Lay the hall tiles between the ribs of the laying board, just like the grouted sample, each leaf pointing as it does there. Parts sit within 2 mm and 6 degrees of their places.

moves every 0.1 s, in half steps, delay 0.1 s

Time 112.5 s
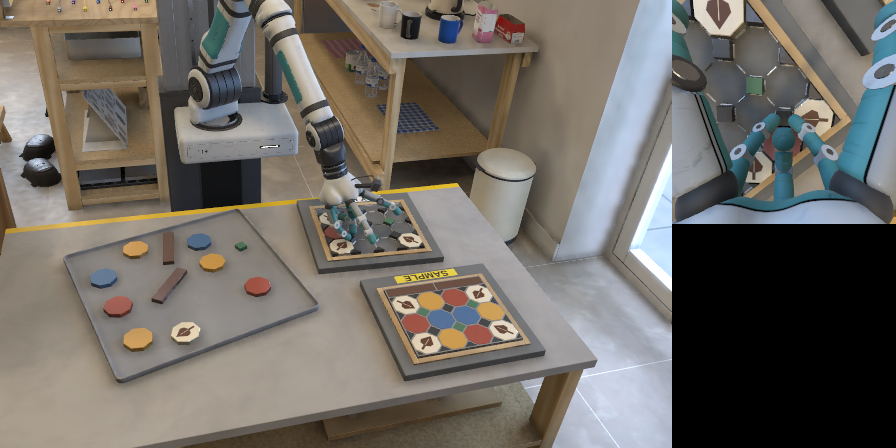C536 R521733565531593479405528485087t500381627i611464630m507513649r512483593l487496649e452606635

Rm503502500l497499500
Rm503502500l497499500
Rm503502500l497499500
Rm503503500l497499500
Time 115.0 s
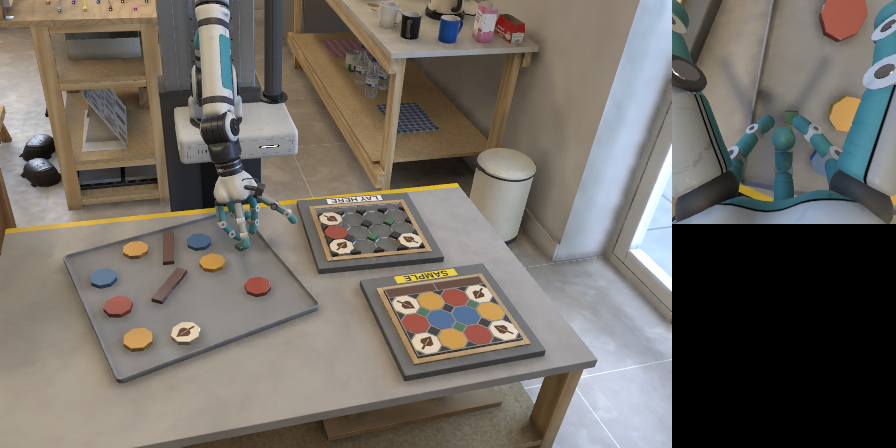C536 R458733558524594475405528514090t500381627i611464630m512516646r512483593l480494647e431600643

R487508500499502502500
R496502502
hold
hold
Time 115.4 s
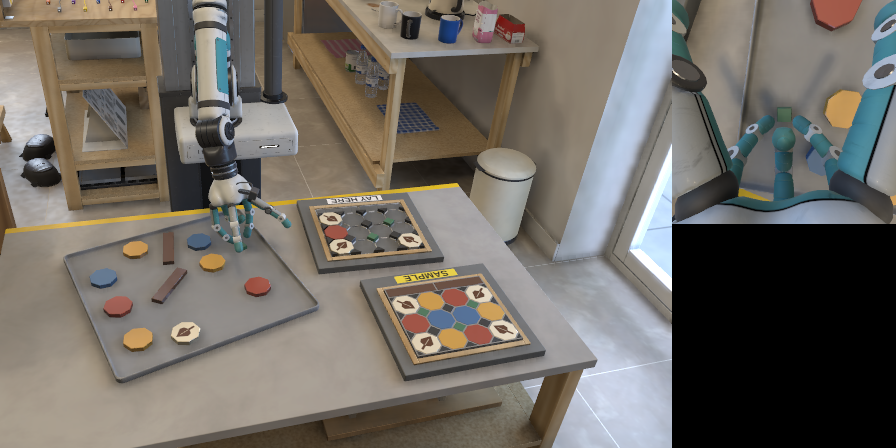C536 R455735558523594475405528515090t500381627i611464630m512516646r512483593l480494647e430600641

hold
R500506500500502500500
R500512500
R498514499
R497512500
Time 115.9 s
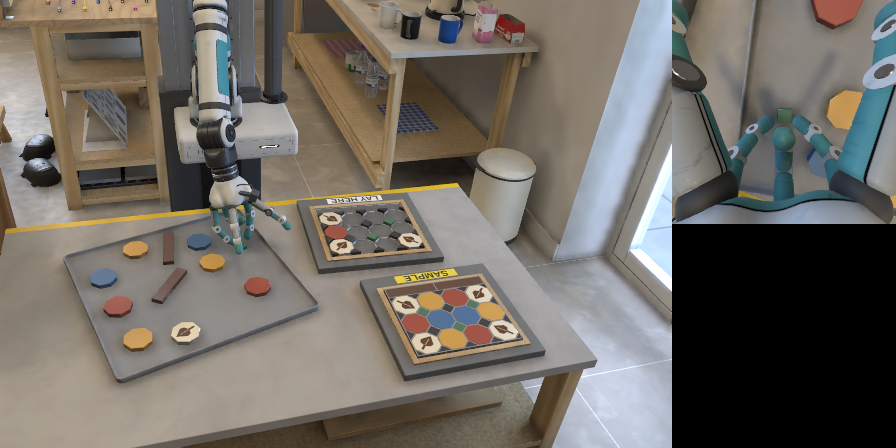C536 R456737558523594475405528516090t500381627i611464630m512516646r512483593l480494647e431601639

hold
R499502502
hold
R499498502
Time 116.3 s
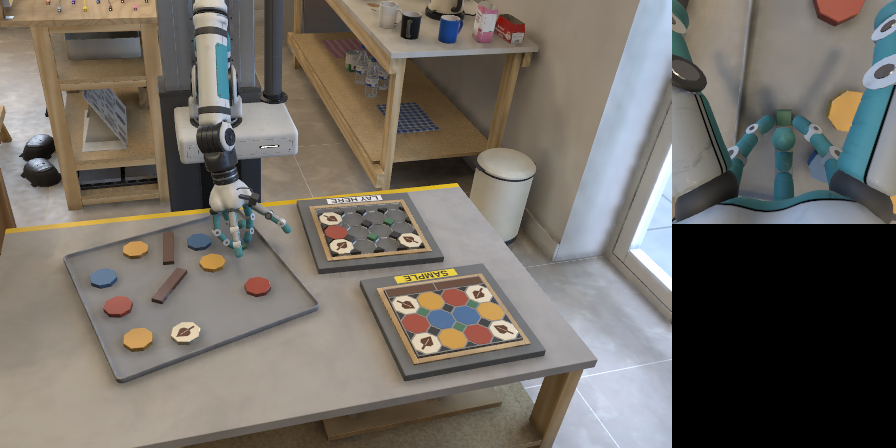C536 R455738558523594475405528516090t500381627i611464630m512516646r512483593l480494647e431601638

Rm498497500l504501500
hold
Rm498497500
Rm498497500l503501500
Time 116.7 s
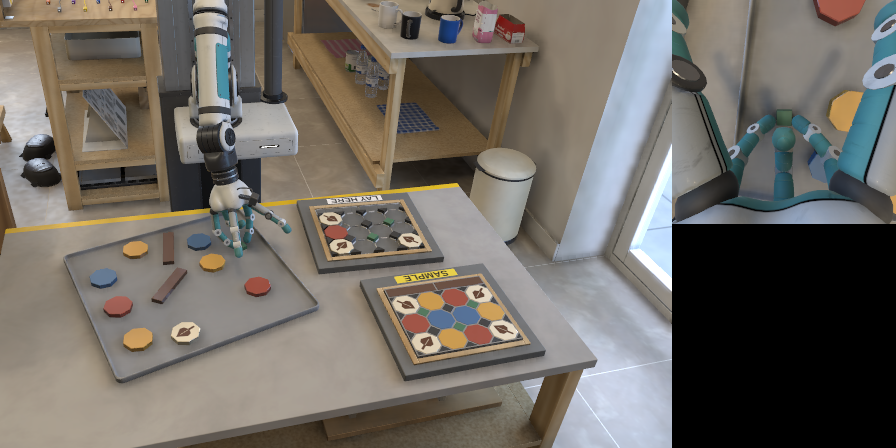C536 R455738558523594475405528516089t500381627i611464630m511515646r512483593l483494647e431601638

Rm498497500l503501500
Rm498497500l503501500
Rm498497500l503501500
Rm498497500l504501500
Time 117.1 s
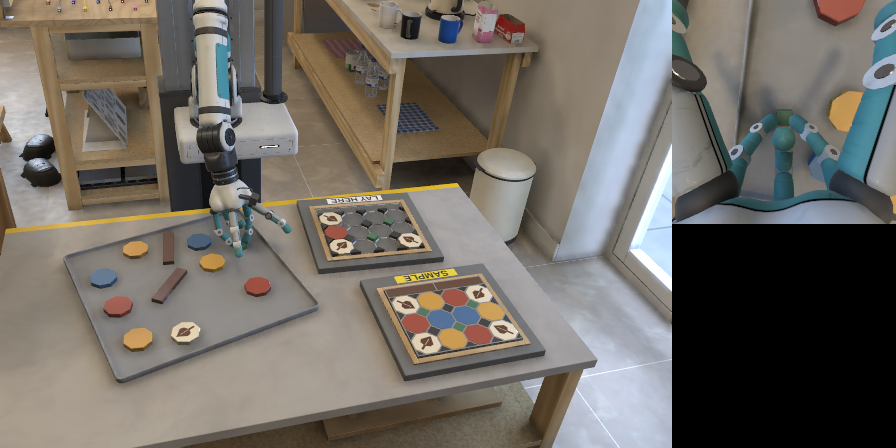C536 R455738558523594475405528516086t500381627i611464630m508511647r512483593l486495648e431601638

hold
Rm497497500l503502500
Rl505503498
Rm496498499l506505497
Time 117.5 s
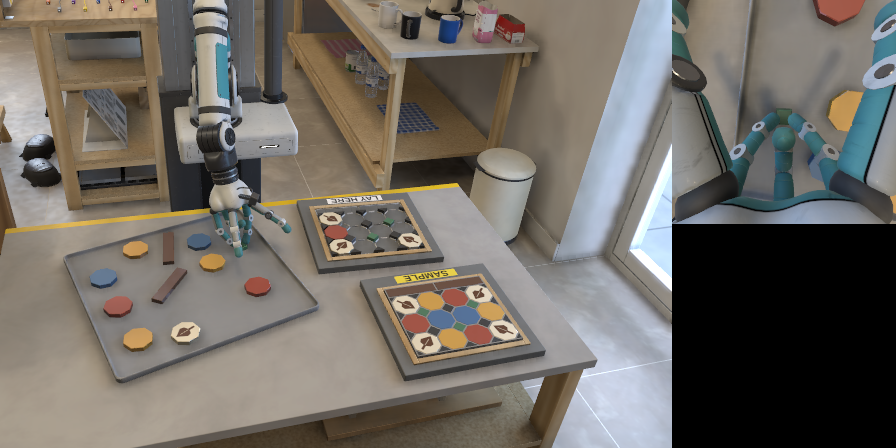C536 R455738558523594475405528516085t500381627i611464630m508510648r512483593l488495649e431601638

Rm494496497l506506496
R499498502m493495496l506507496
R499486502
R503472503
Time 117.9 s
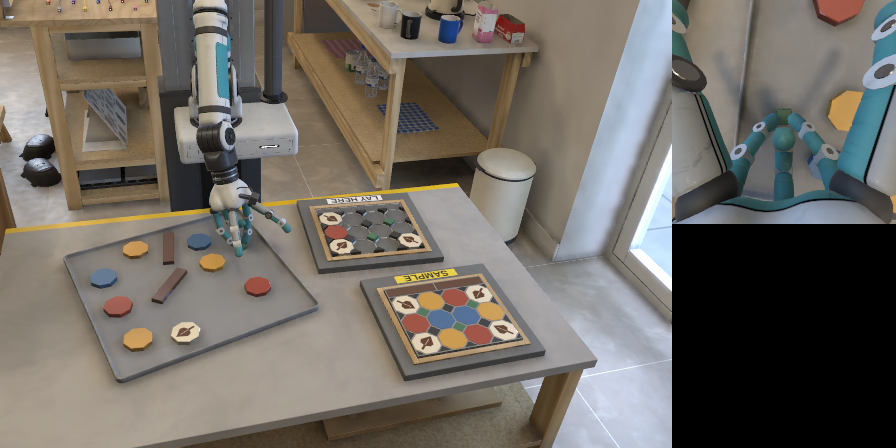C536 R455737558523594475405528516085t500381627i611464630m508510649r512483593l487497649e431601639

R522462508500498500500
R546460516500494500500
R576466527500490500500
R596474534500486500500
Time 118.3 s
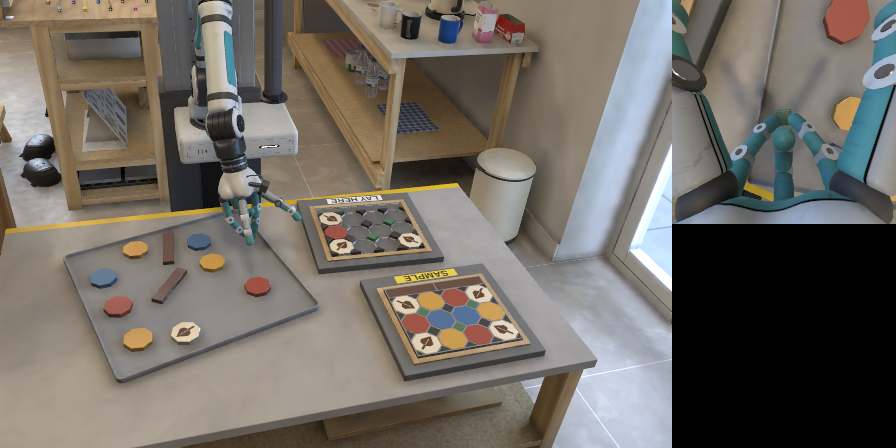C536 R463730560524594475405527513085t500381627i611464630m508510649r512483593l487498649e431599645

R606484537501484498500
R608492538501486498500
R610496539501486498500
R610498539501486498500
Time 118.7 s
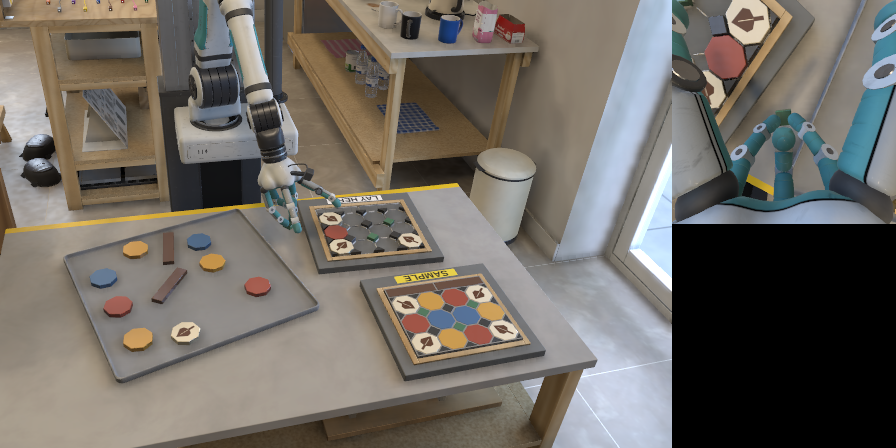C536 R487727568526594478404527503085t500381627i611464630m508510649r512483593l487498649e435599648

R606500537500488497500
R599502536500490497500
R583504528500492497500
R564508523501494498500
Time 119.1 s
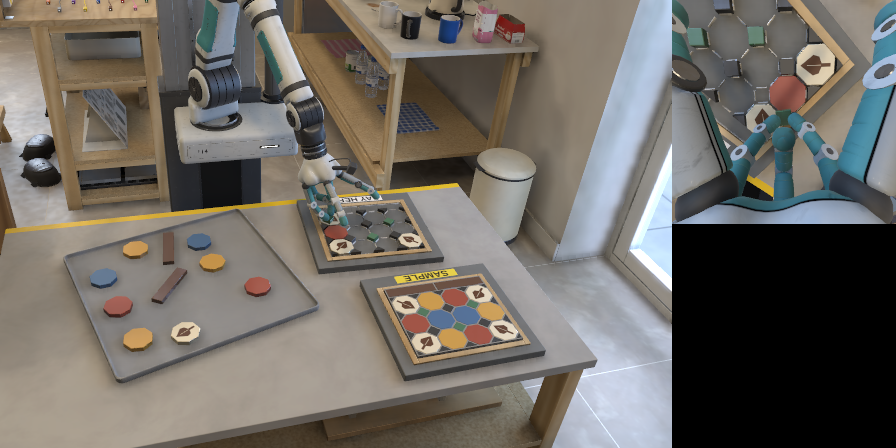C536 R512728577528594481404527494085t500381627i611464630m508510649r512483593l487498649e443601646

R541506515501496498500
R522506508
R507506503
R500506503
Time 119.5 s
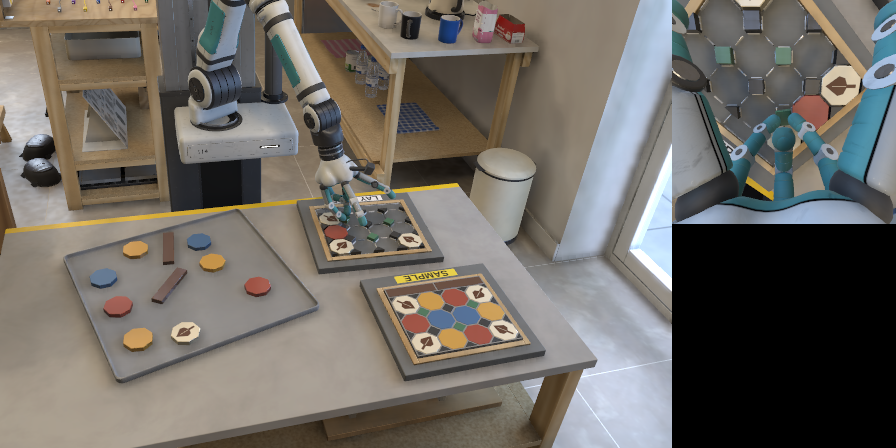C536 R518730579529594482404528493085t500381627i611464630m508510649r512483593l487498649e447602644

hold
R497500500
hold
hold
R497498500500506497500
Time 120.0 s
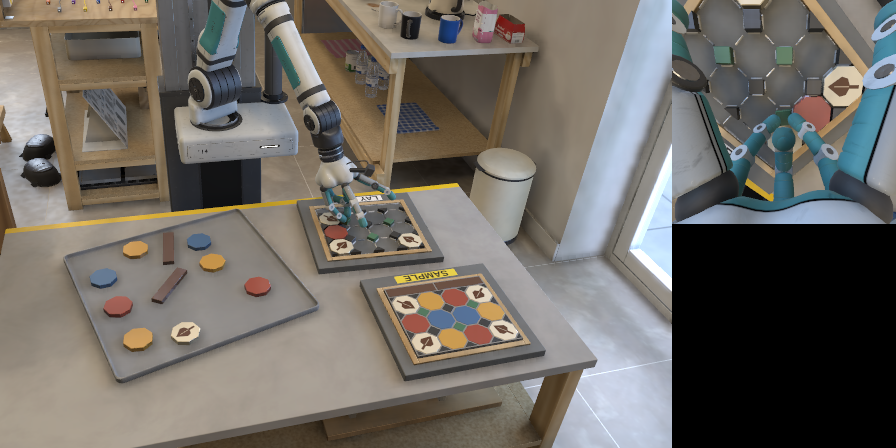C536 R518730579529594482404528492085t500381627i611464630m508510649r512483593l487498649e447602644

R497498500499514494500
R497498500499518494500
R496500502499516494500
R497500500500510497500
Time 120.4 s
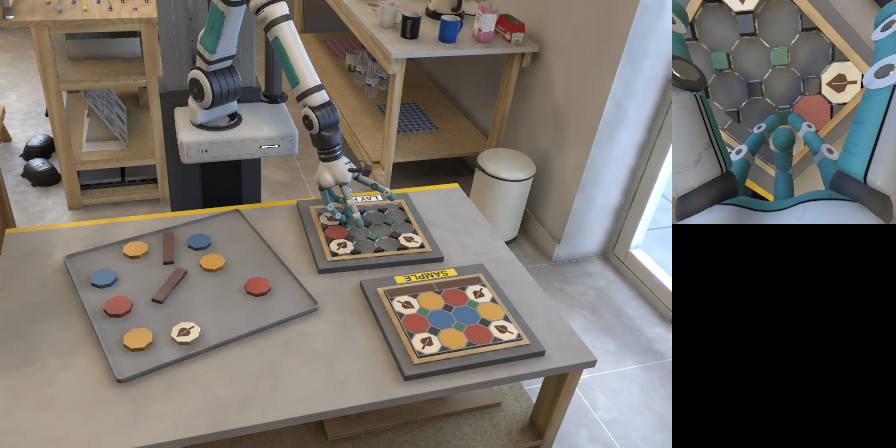C536 R518730579530593479405531501085t500381627i611464630m508510649r512483593l487498649e447602644

hold
hold
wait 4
R499500502
R499502502
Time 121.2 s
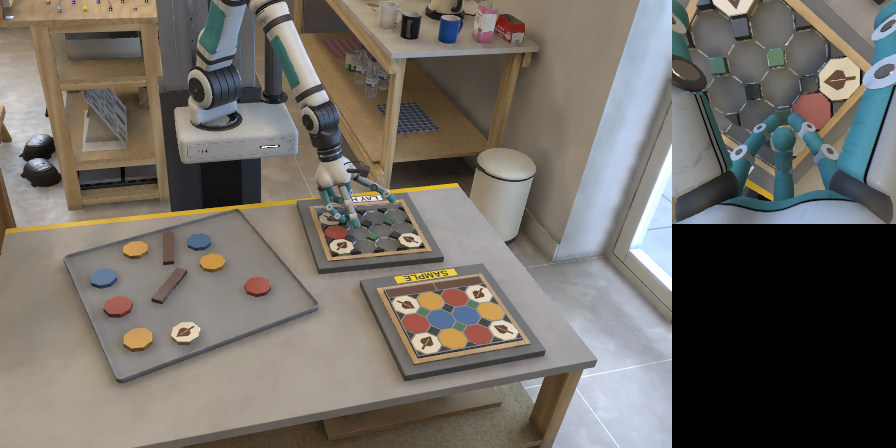C536 R518731579530593478405532505085t500381627i611464630m508510649r512483593l487498649e447602644

R499506502
R497510500
R497508500
R497504500
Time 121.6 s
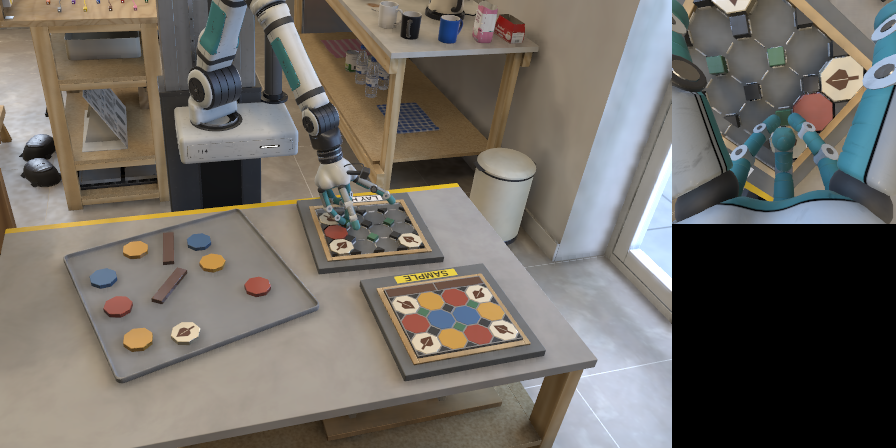C536 R518732579530593478405532505085t500381627i611464630m508510649r512483593l487498649e448602644

R497502503
hold
hold
hold
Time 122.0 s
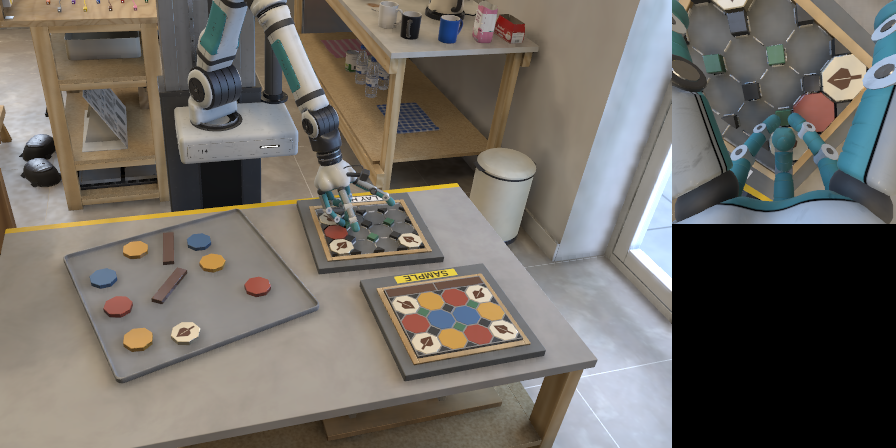C536 R518733579530593478405532505085t500381627i611464630m508510649r512483593l487498649e448602643

Rm502503500l496499500
hold
hold
Rm502503500l497498500
Rm502503500l497497500
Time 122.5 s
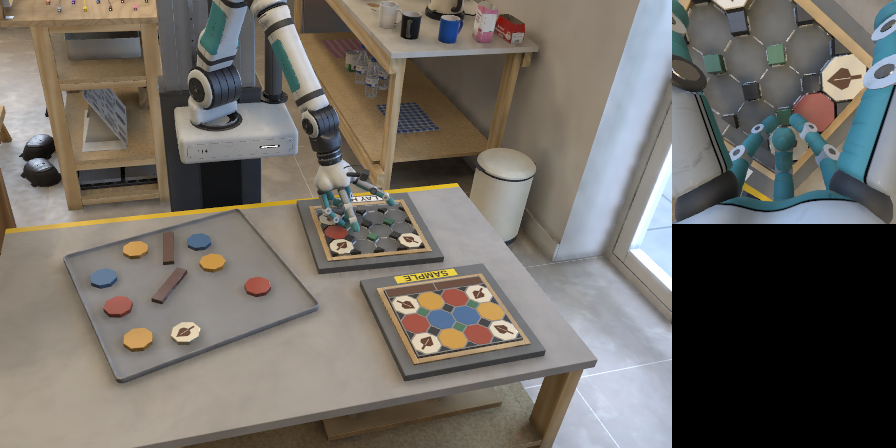C536 R518733579530593478405532505087t500381627i611464630m509512649r512483593l484498649e448602643

Rm502503500l497497500
Rm502503500l497497500
Rm502503500l497498500
Rm502503500l497498500
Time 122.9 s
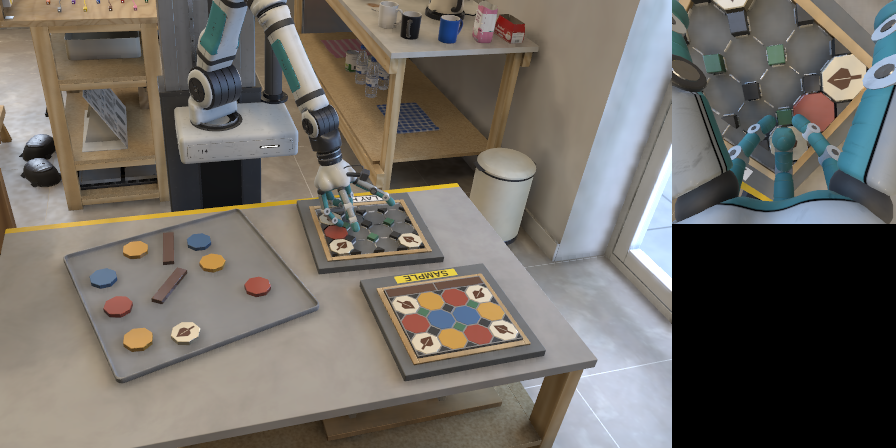C536 R518733579530593478405532505089t500381627i611464630m512515648r512483593l481495648e448602643

Rm502503500l497499500
Rm502503500l497499500
Rm502503500l497499500
R497496500m502503500l497499500
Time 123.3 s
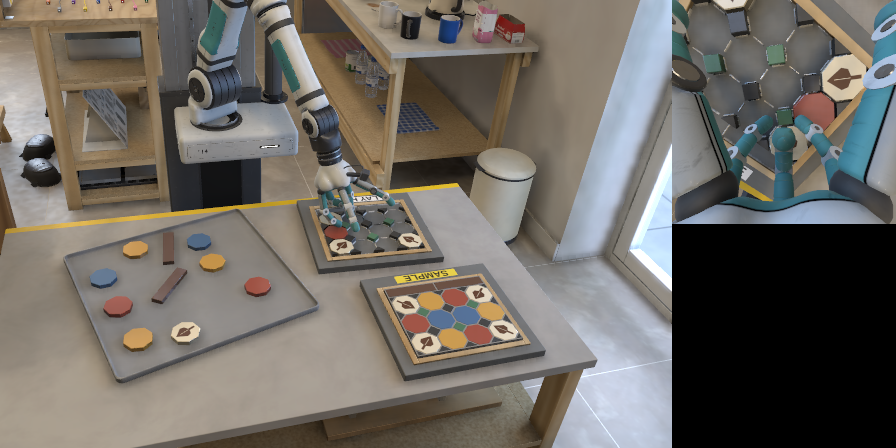C536 R518733579530593478405532505092t500381627i611464630m514518648r512483593l478493648e448602643

R497484500m502503500l497499500
R494474498m502503500l497499500
R476476486500506500500m502503500l497499500
R454488471500512500500m502503500l497499500
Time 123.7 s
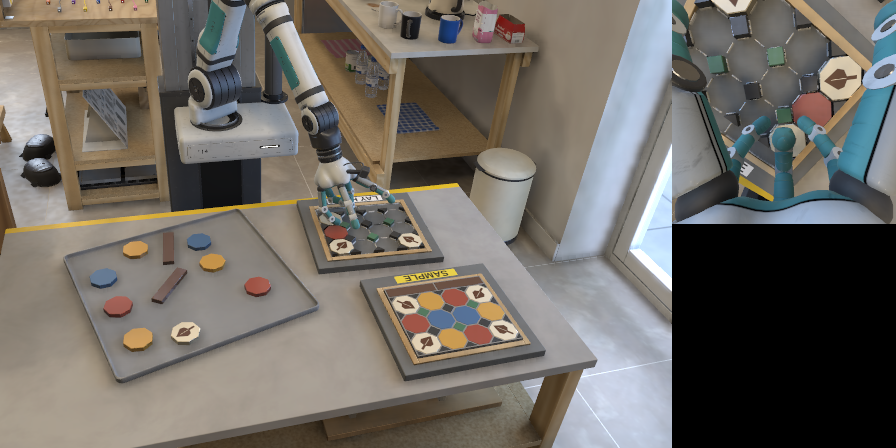C536 R517730578530593477405532505095t500381627i611464630m516522648r512483593l474492648e445601645

R425494453498518499500m502503500l497499500
R402494439498522499500m502503500l497499500
R393496432499526502500m502503500l497499500
R392498431499528502500m502503499l497499499
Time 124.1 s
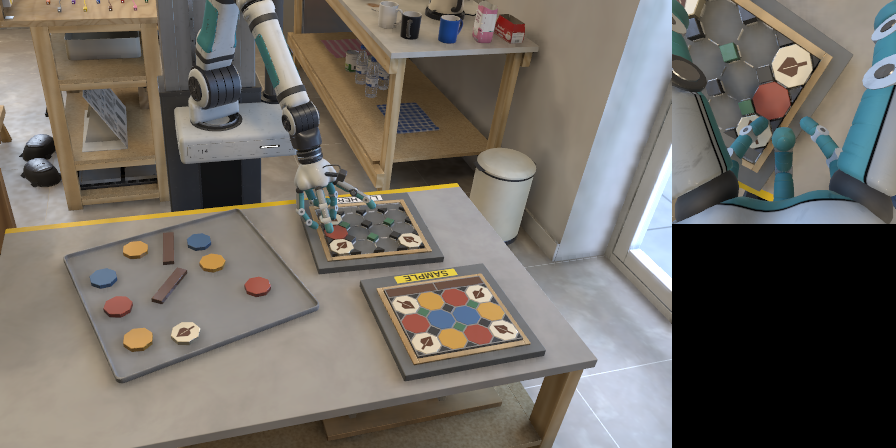C536 R500728567527592473407533519097t500381627i611464630m518525648r512483593l471491648e440600644

R392498431497526500500m502503499l497499499
R389498431497526500500m502503499l497499499
R389500431499526502500m502503499l497499499
R392500431499526502500m502503499l497499499
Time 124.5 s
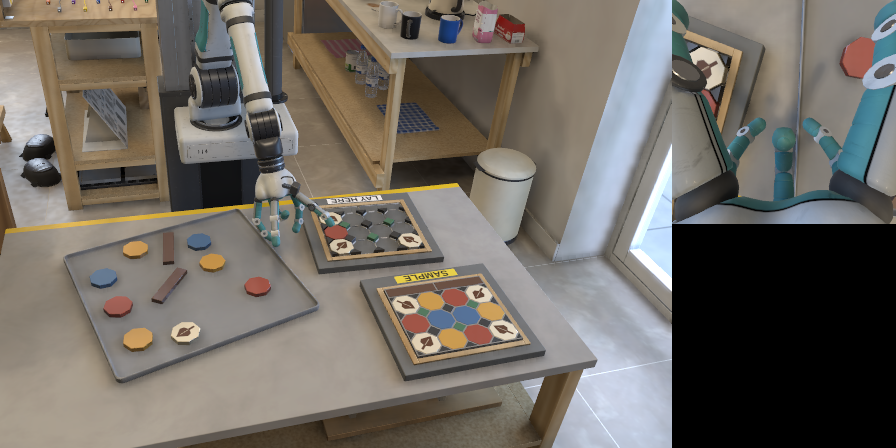C536 R479728553522592468412533535100t500381627i611464630m520528647r512483593l468490647e436601642

R392498431497526503500m503504500l496499500
R390498429497524503500l495498500
R390500429499524502500m502503500
R390500429497522500500l497499500
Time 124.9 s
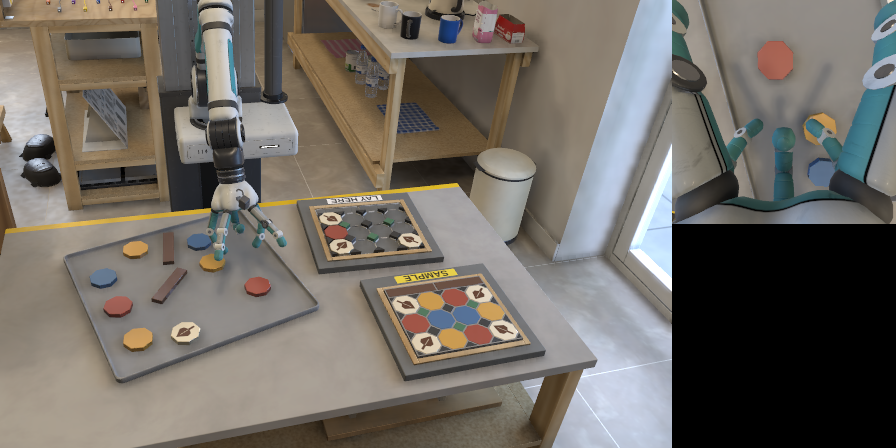C536 R455728537515592464420533551103t500381627i611464630m523531647r512483593l464489647e432602635

R390498432496520502500
R390498432497520503500
R392498431499520502500
R392500431499518502500
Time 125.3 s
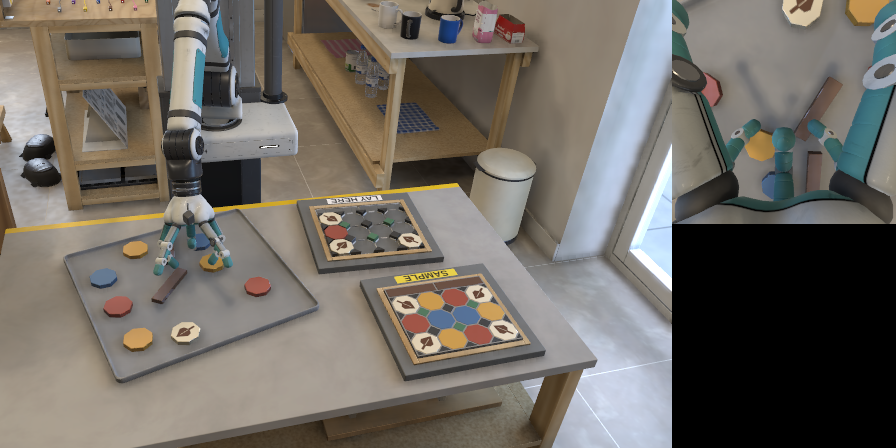C536 R430728522508592461429533563104t500381627i611464630m524533647r512483593l462488647e427606625

R395502433497514503500
R402506437497512503500
R419512448499512502500
R438518463499508502500
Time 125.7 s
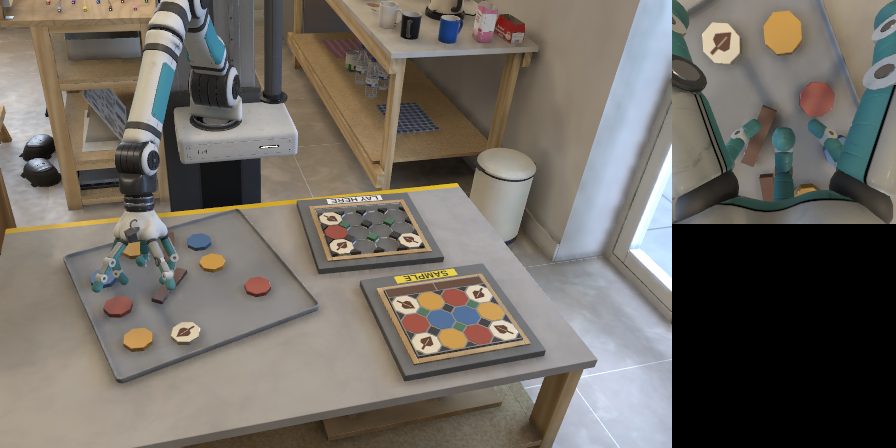C536 R407729506503592460437533570104t500381627i611464630m524533647r512483593l461488647e419613614

R460518476497504500500
R477516487497504500500
R491508495
hold
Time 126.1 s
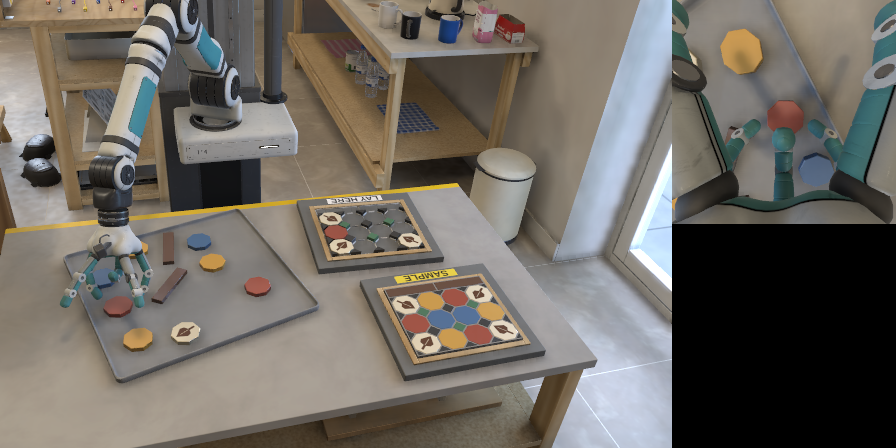C536 R397734500501591459440533573104t500381627i611464630m524533647r512483593l461488647e415618608

hold
hold
hold
R502498501
R503498503
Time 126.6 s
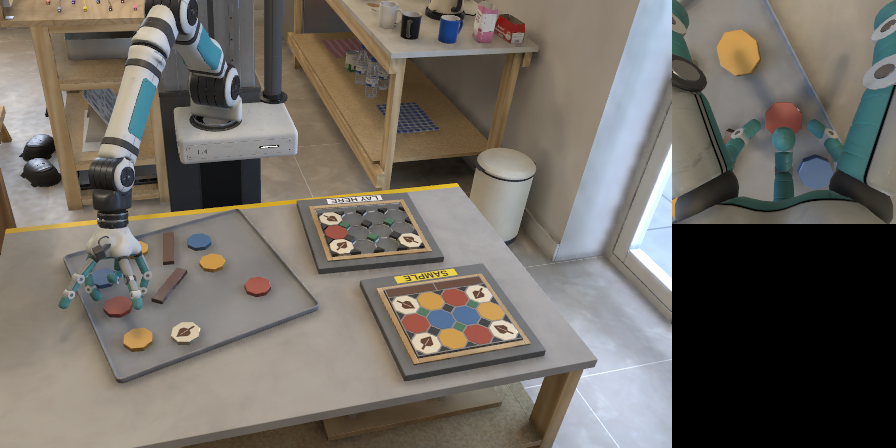C536 R397734500501591459440533573104t500381627i611464630m524533647r512483593l461488647e415618607

hold
hold
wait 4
R500506503
R502514504500502500500
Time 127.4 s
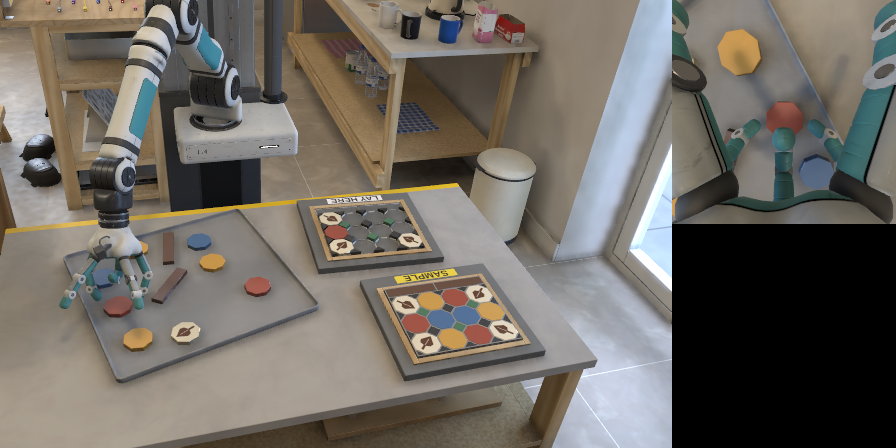C536 R397735500501591459440533573104t500381627i611464630m524533647r512483593l461488647e415619607

R500516503
R499512502
R499508502
R500502503
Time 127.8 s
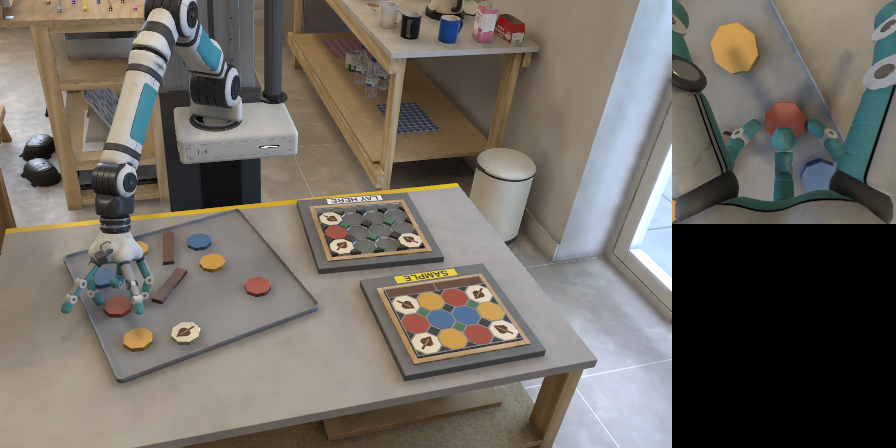C536 R397738500500591459441533574104t500381627i611464630m524533647r512483593l461488647e415620606

hold
hold
Rm494492500l509503500
Rm495494501l508503501
Rm495493501l508503501
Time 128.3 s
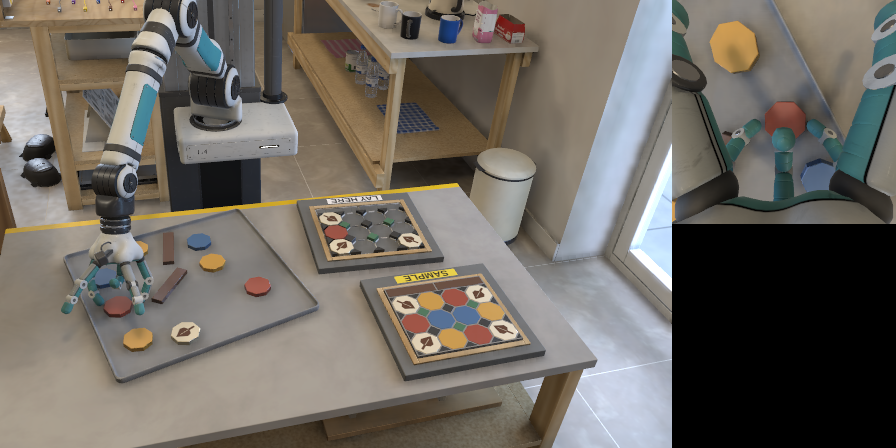C536 R397738500500591459441533574100t500381627i611464630m521529647r512483593l466489647e415620606

Rm495493500l508503500
Rm494492499l510503498
Rm493491498l512504497
Rm493492498l510504497
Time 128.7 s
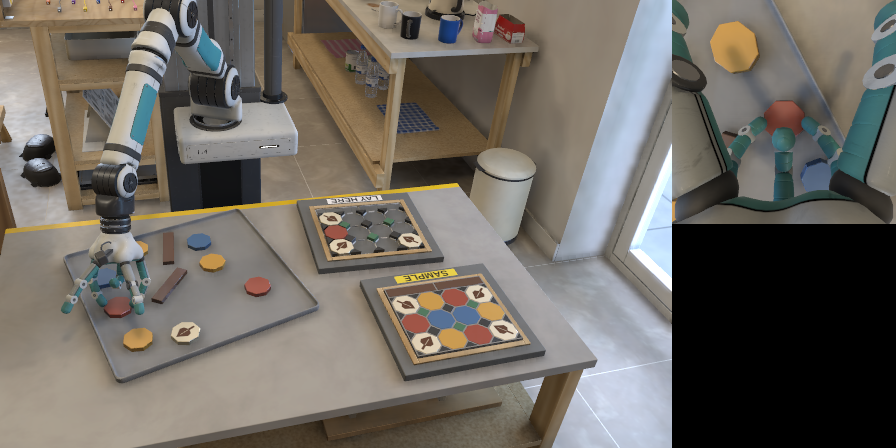C536 R397738500500591459441533574097t500381627i611464630m520524648r512483593l472489648e415620606

Rm492494498l508505498
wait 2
R499486502
R503472503
R522460515500494500500
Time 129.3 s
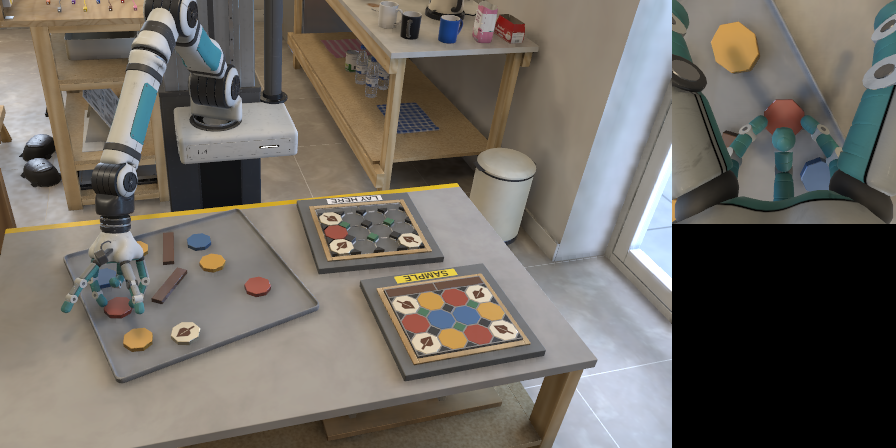C536 R397736500500591459441533574097t500381627i611464630m519525649r512483593l472490649e415618607

R545456531500488500500
R572462548500480500500
R593472560500474500500
R603482567500470500500
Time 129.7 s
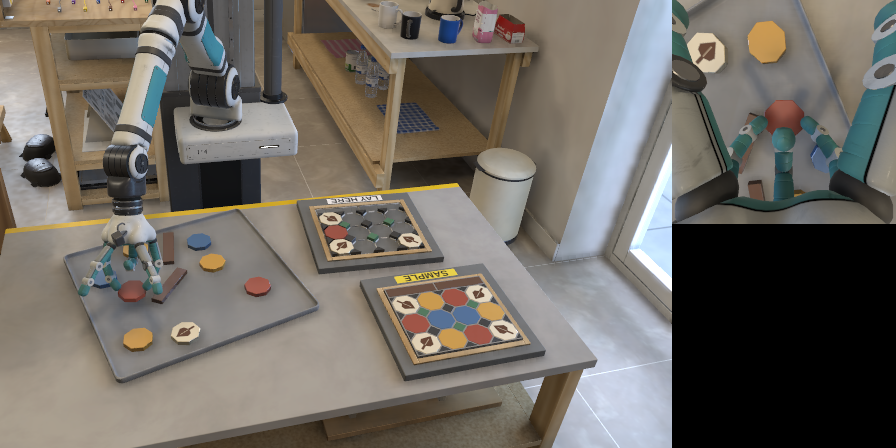C536 R410728508505591459433533566097t500381627i611464630m519525649r512483593l472490649e421610617

R604490568501466498500
R604496568501466498500
R604498566500466500500
R605498567500464500500
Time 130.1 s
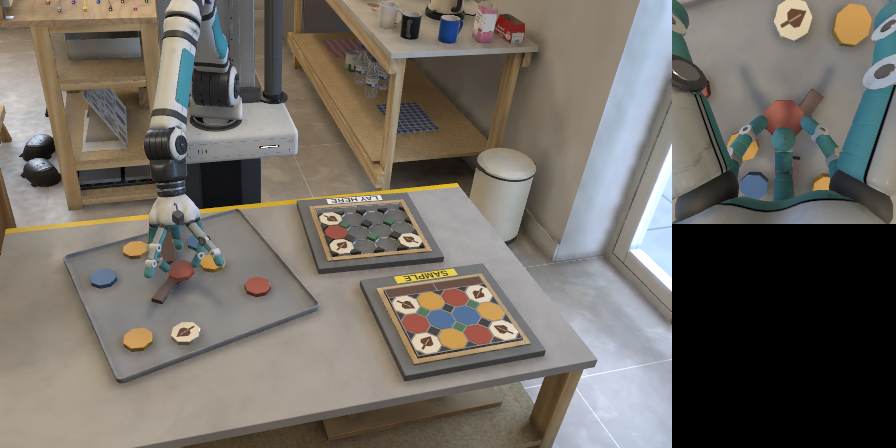C536 R430726521513591461420533550097t500381627i611464630m519525649r512483593l472490649e426606626

R604498568501462498500
R603498567501460498500
R604498566501460498500
R605500567501460498500
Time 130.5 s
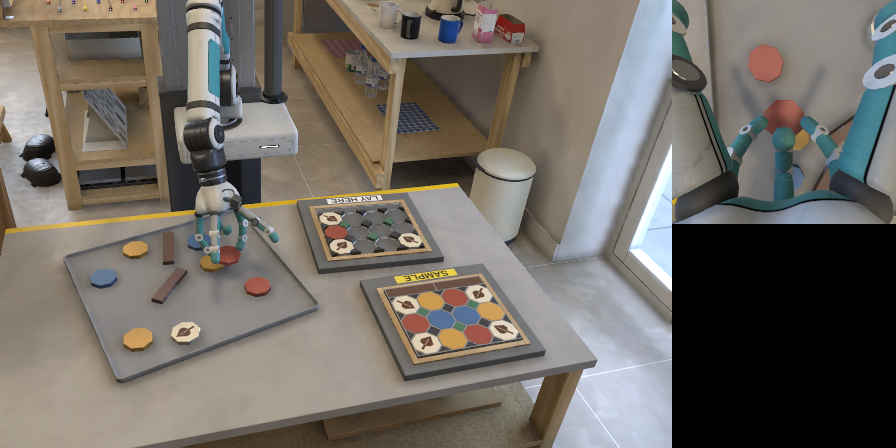C536 R457726538524591467408532522097t500381627i611464630m518525649r512483593l472490649e432602636

R604498568501458498500
R604498568501458498500
R603498567501458498500
R603498567501458498500
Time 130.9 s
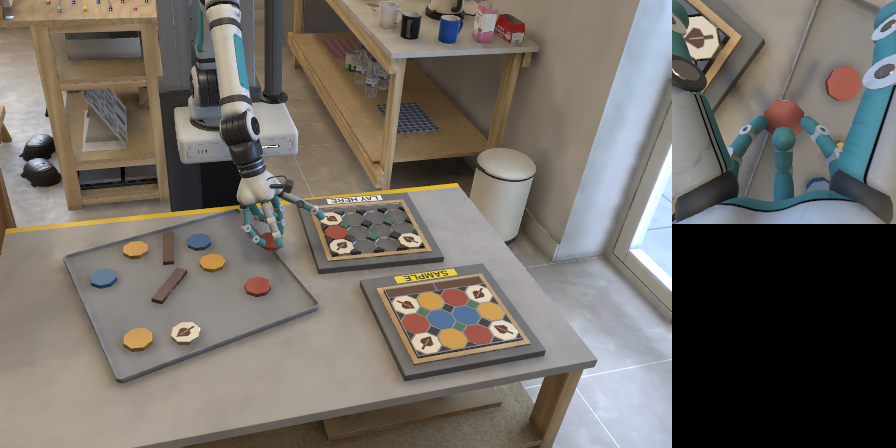C536 R481726553533592477405532492097t500381627i611464630m518525649r512483593l472490649e436601640

R604498566500456497500
R605498567500456497500
R605496567501458498500
R603496567501458498500
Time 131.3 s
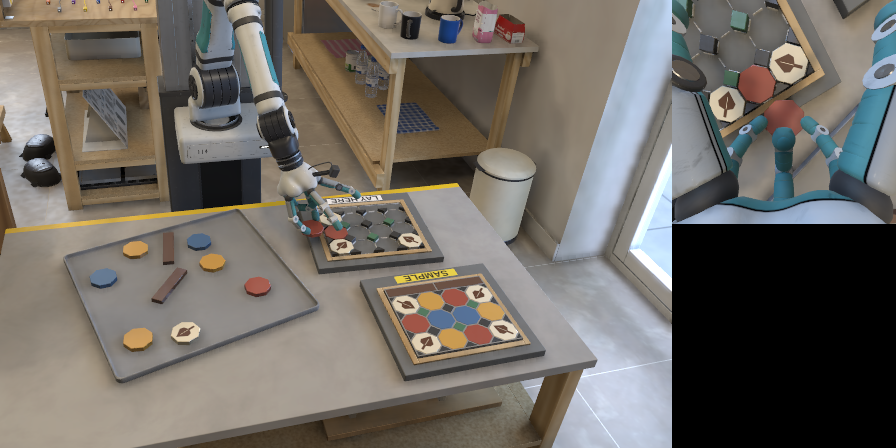C536 R504726568538592489413532462097t500381627i611464630m518525649r512483593l472490649e442601641

R603498567501458498500
R601500563501460498500
R596500559501462498500
R579504551501470498500
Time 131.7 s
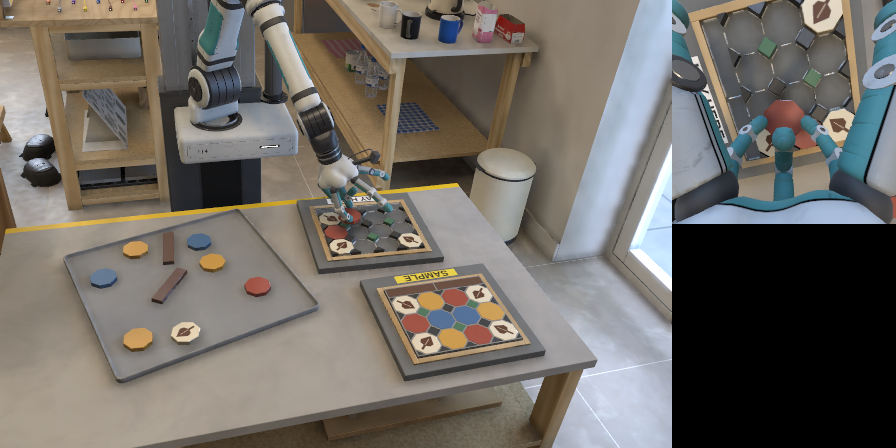C536 R524726581540592500426532440097t500381627i611464630m518525649r512483593l472490649e448603640

R560506540501476498500
R538506526501484498500
R522506515501492498500
R508504506
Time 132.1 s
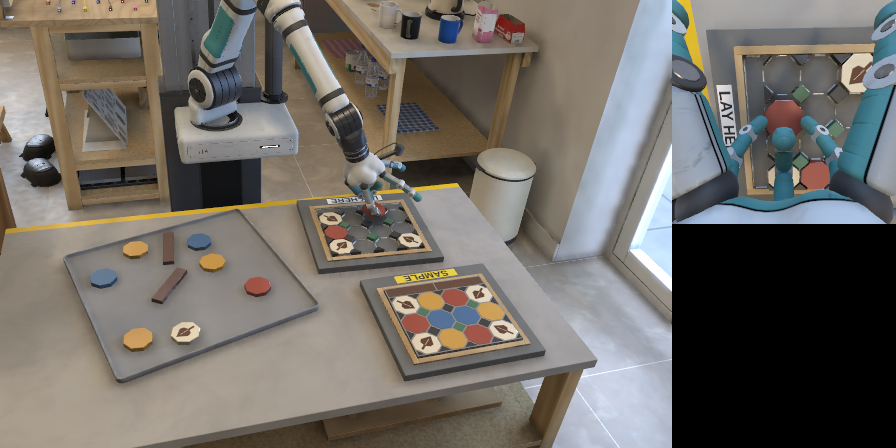C536 R538728591539592508439532428097t500381627i611464630m518525649r512483593l472490649e455605639

R502504501
hold
R497500500
hold
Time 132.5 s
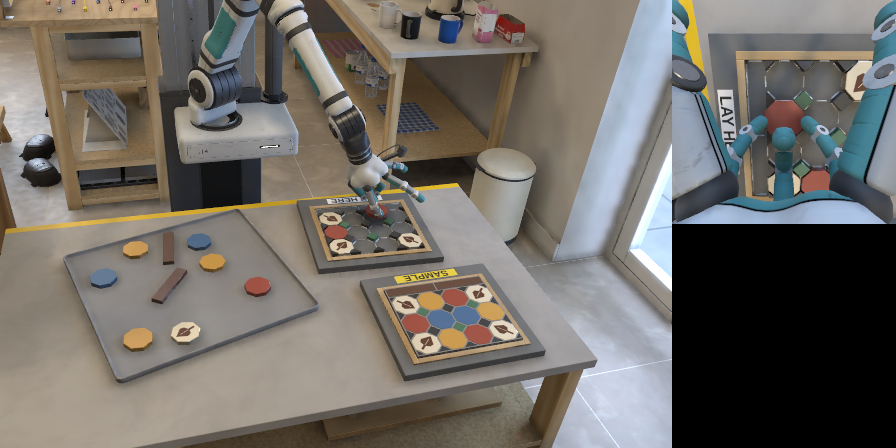C536 R540729591539592509440533427097t500381627i611464630m518525649r512483593l472490649e456606638

hold
hold
hold
hold
R497496500
hold
R497498500
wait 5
R493500502499498494500
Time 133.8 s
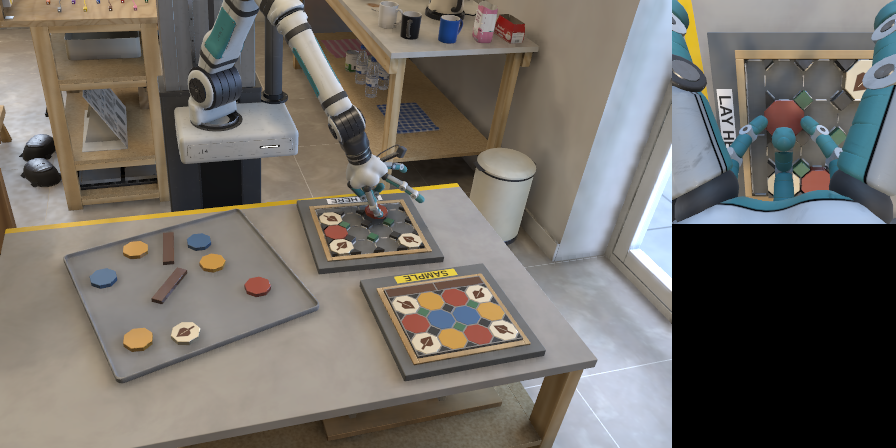C536 R539730591539591509440533427097t500381627i611464630m518525649r512483593l472490649e456606638

R490506500501498493500
R493510499501500496500
R496514502
R497512503
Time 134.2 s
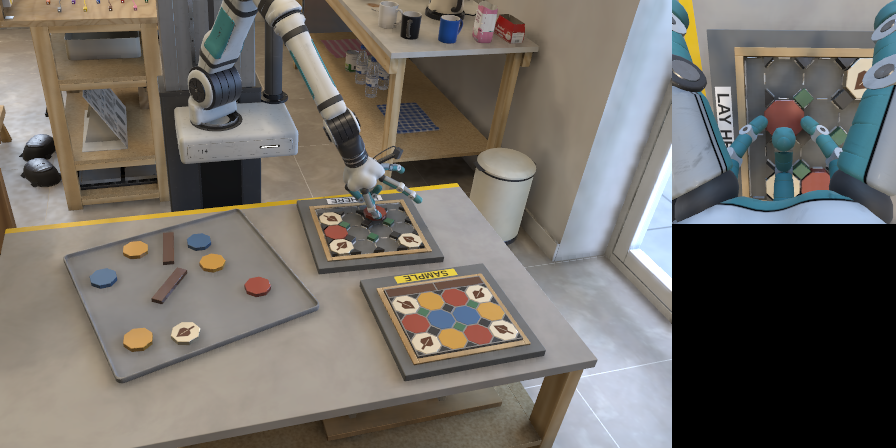C536 R538731591542590509441535427097t500381627i611464630m518525649r512483593l472490649e456606637

R499508502
hold
hold
hold
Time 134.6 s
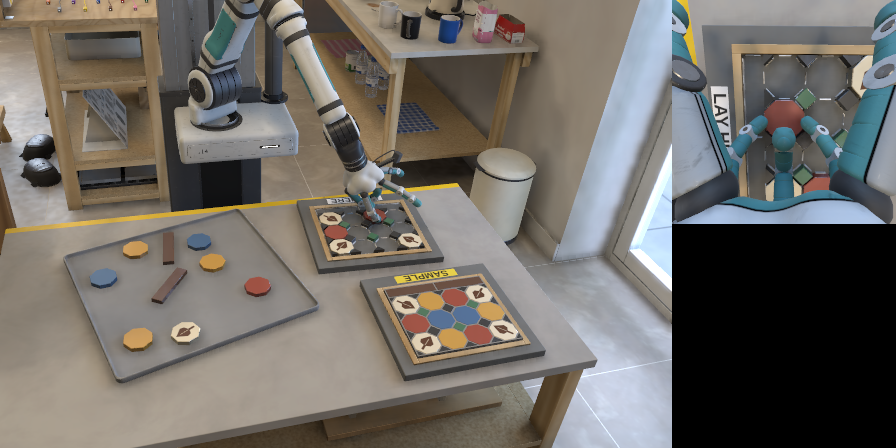C536 R538733591542590509441535427097t500381627i611464630m518525649r512483593l472490649e457607636

R497498500m506508500l491497500
Rl492498499
Rl493498499
Rm504505499l492498499
Rm501502498l496499499
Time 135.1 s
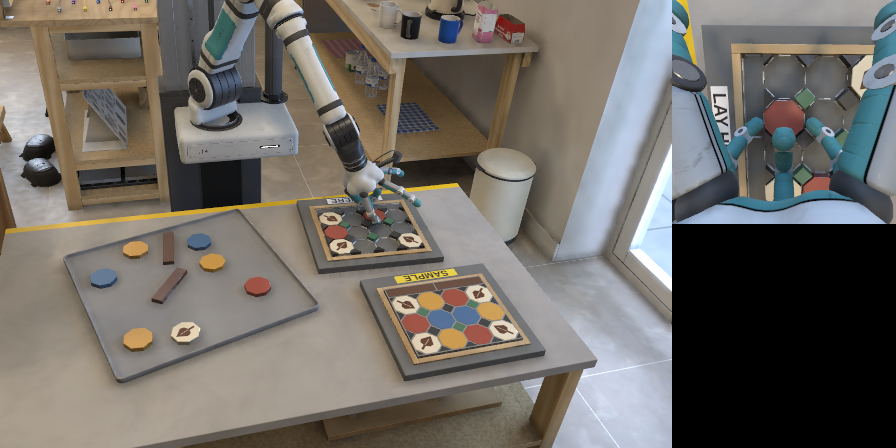C536 R538733591542590509441535427103t500381627i611464630m524532649r512483593l465488648e457607636

hold
hold
Rm500500499l500500499
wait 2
R499484502
R494472501
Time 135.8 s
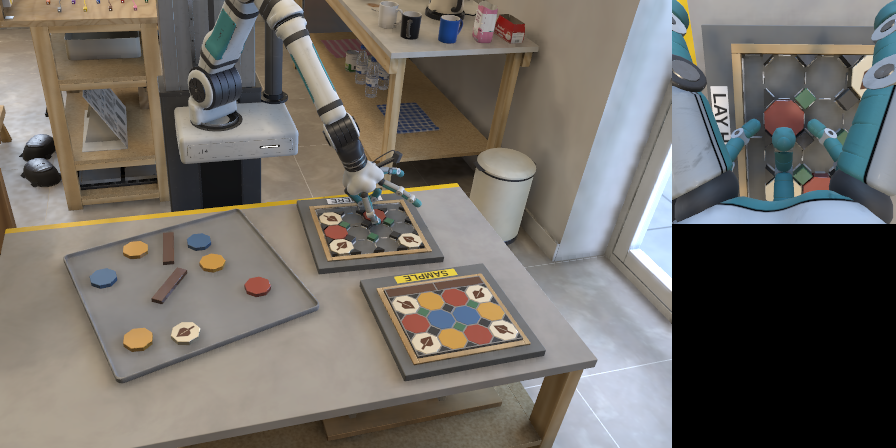C536 R538733591542590509441535427104t500381627i611464630m524533647r512483593l462487647e457607636

R473476491498504499500
R449486480500512500500
R420490466500518500500
R397492458500524500500
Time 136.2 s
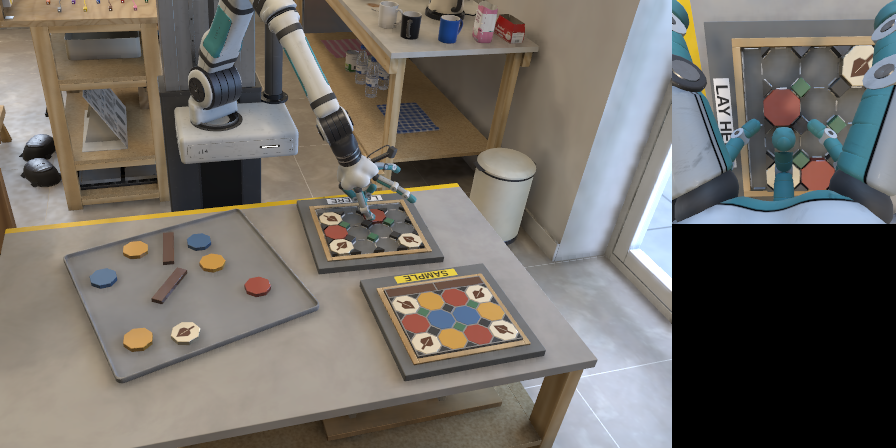C536 R531729588543590506437535431104t500381627i611464630m524533647r512483593l462487647e450604639

R387496452500528500500
R385498451499530502500
R385498451500530503500
R385498451500532503500
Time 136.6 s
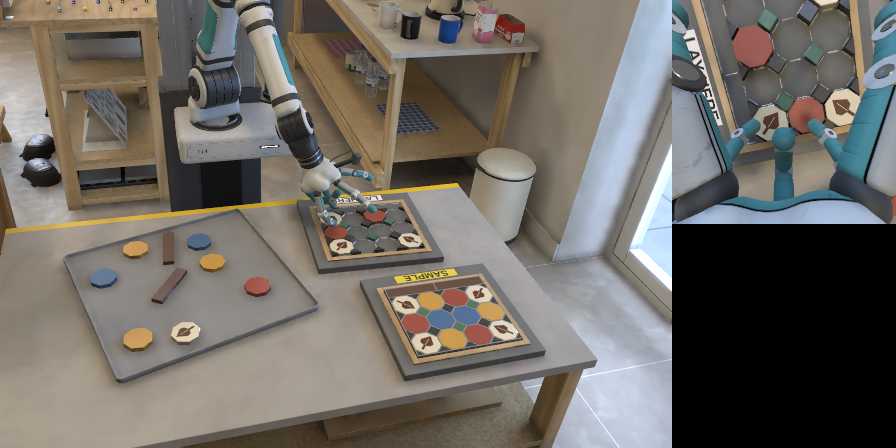C536 R509728578544590498425535443104t500381627i611464630m524533647r512483593l462487647e442601641

R384500450499532502500
R382500452500534503500
R384500450500534503500
R384500450500534503500
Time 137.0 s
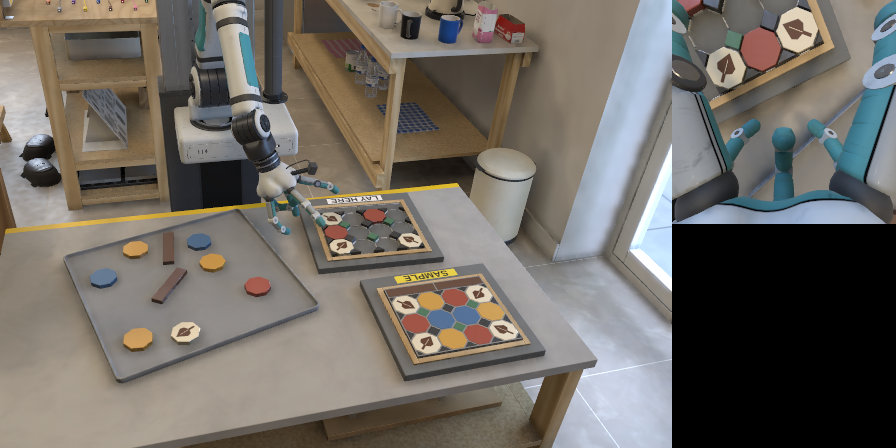C536 R484728567542590488414535464104t500381627i611464630m524533647r512483593l462487647e434600643

R384500450500534503500
R384498450499534502500
R384498450499534502500
R384500450500534503500
